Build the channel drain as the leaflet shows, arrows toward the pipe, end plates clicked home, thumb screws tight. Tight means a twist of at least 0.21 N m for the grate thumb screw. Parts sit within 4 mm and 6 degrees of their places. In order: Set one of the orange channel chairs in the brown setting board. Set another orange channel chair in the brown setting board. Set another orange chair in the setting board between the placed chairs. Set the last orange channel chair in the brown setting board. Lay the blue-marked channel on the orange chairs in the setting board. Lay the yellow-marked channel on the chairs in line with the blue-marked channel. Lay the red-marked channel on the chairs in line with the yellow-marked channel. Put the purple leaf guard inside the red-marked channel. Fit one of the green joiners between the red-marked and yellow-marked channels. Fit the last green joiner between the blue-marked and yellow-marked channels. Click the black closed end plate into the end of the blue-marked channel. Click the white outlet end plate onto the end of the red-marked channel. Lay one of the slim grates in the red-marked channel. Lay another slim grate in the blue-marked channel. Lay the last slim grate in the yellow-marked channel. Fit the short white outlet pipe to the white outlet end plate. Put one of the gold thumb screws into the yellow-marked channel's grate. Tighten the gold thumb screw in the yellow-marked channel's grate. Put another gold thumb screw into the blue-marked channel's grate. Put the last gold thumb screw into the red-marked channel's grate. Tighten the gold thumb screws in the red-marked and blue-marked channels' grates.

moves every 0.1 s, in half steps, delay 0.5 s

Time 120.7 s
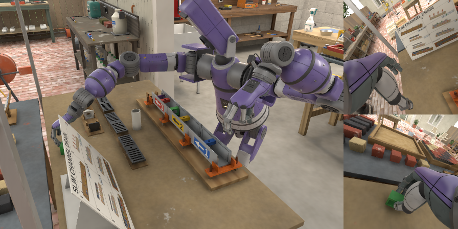C529 R380674500501599483400499491019t515530625i524564626m506564625r490540563e447608571 L548606425500600500580500560078t515500624i524407625m506407625r490460566e630597454

R602444490502446500500
R613448487504446500500r500501498
R617452484504448500500e505474548
R619454484502450500500e507476542
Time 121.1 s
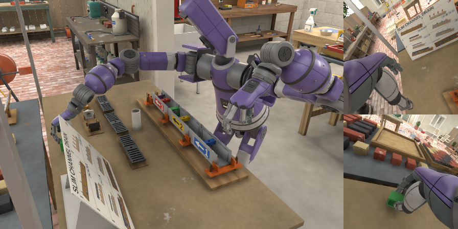C529 R384667500502599484402499481019t515530625i524564626m507564625r490540560e446603575 L548607425500600500580500560078t515500624i524407625m506407625r490460566e630597454

R621454486502452500500r500501499e506480532
R621456486502456500500e505482518
R619456486502460500500e507478510
R617456484502464500500i498491497r500501499e506478504
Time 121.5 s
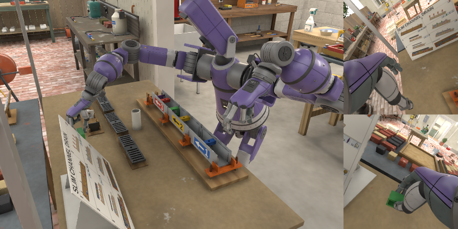C529 R407655497507599488416499445019t515530625i524564626m507564625r490541557e446596588 L548606425500600500580500560078t515500624i524407625m506407625r490460566e630597454

R603460487502472500500e506478498
R587464488500480500500e507474492
R550482495e504488494
Re500500498
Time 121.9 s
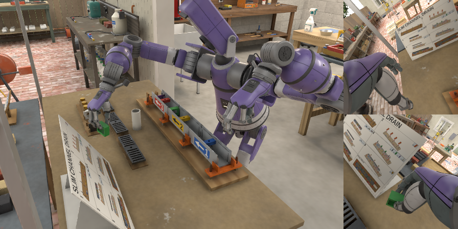C529 R434646495509599492439499421019t515530625i524564626m507564625r490542557e448591594 L548606425500600500580500560078t515500624i524407625m506407625r490460566e630597454

R500500500
R500500498500498498500
hold
R500500500
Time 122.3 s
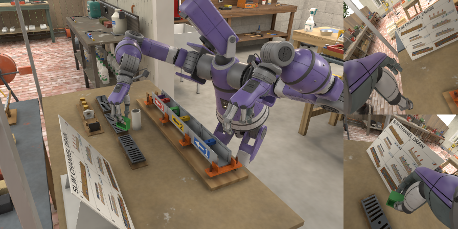C529 R451639493509599493451499413018t515530625i524563626m507563625r490543556e449587593 L549606425500600500580500560078t515500624i524407625m506407625r490460566e630597454

B499500500
B494495500
B485487500
B475479500
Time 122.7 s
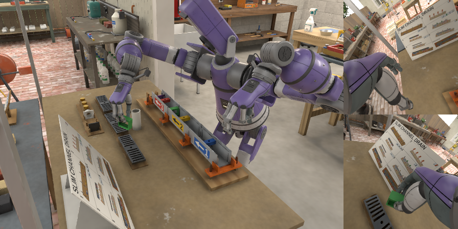C529 R451639493510599493451499413018t515530625i524563626m507563625r490543556e449588592 L548606425500600500580500560078t515500624i524407625m506407625r490460566e630597454

B469474499
B467472499
B471476500
B480483500
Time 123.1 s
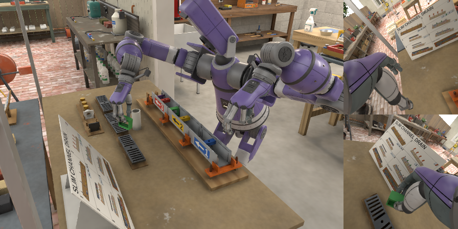C529 R452639495510599494451500413018t515530625i524563626m507563625r490543556e449588596 L549607427500600501580499560078t515500624i524407625m506407625r490460566e630597457

B491492500
hold
hold
hold
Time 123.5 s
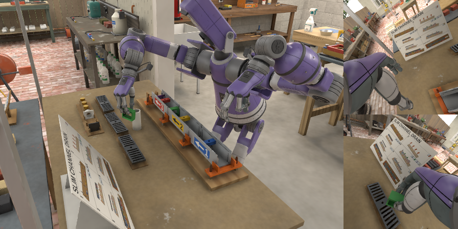C529 R452638515510599493451499413018t515530625i524563626m507563625r490543556e450588614 L549606447500600500580500560078t515500624i524407625m506407625r490460566e631597475

Rt503516495m499494498
hold
hold
hold
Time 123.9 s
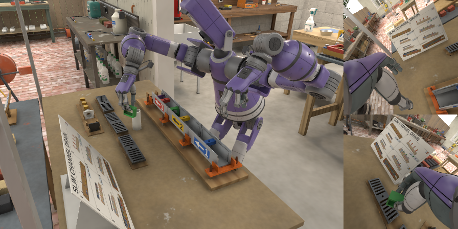C529 R452639517510599493451499413018t515530625i524563626m507563625r490543556e450588617 L549607449500600500580500560078t515500624i524407625m506407625r490460566e631597478

R522500497500496500500
R550502495500490500500
R584502491500482502500
R611500485500472502500e506480468
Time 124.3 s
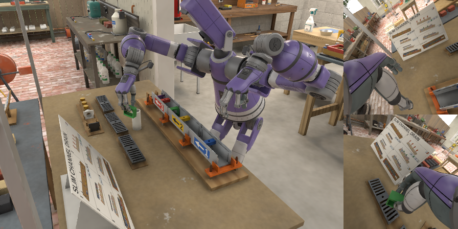C529 R453639517510599493451499413019t515530625i524564626m506564625r490543556e450588617 L550606449500600500580500560078t515500624i524407625m506407625r490460566e631597478

R623498484502464502500e507476459
R625498484502458502500e509480449
R627498484500454502500e509484445
R625498486500450500500e514484439
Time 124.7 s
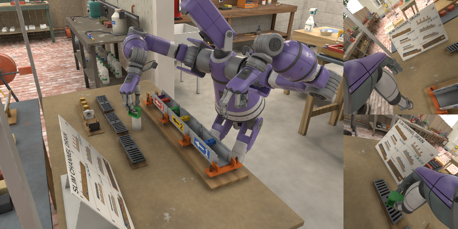C529 R463639516510599494458499409019t515530625i524564626m506564625r490543556e450587615 L549606449500600500580500560078t515500624i524407625m506407625r490460566e631597478

R625500486500446502500
R625504484500444502500
R611512485500446502500
R593518488500450502500
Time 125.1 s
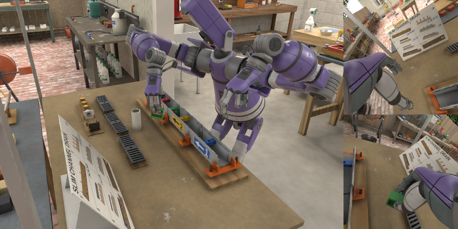C529 R490638513509600498487499401019t515530625i524564626m506564625r490543556e452582604 L550606449500600500580500560078t515500624i524407625m506407625r490460566e631597478

R556522492500466500500e509512457
R526522496500480498500
R506514500498492498500
Rt501515495
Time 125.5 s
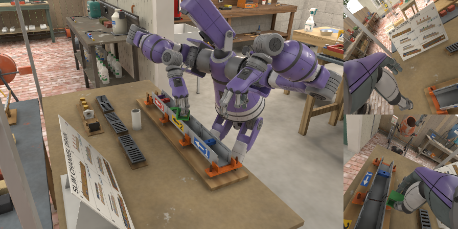C529 R516640510507600502528500404019t515530625i524564626m506564625r490543556e456581588 L550606449500600500580500560078t515500624i524407625m506407625r490460566e631597478

R500500500
hold
R500500500502500500500
R498506498506502496500
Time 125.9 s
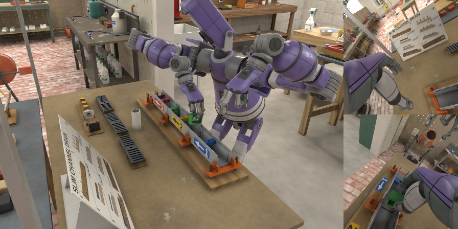C529 R524644509506600503544500410019t515530625i524564626m506564625r490543556e458583582 L550606449500600500580500560078t515500624i524407625m506407625r490460566e631597478

R498512496509506491500
R498518498
R500518500
R500516500
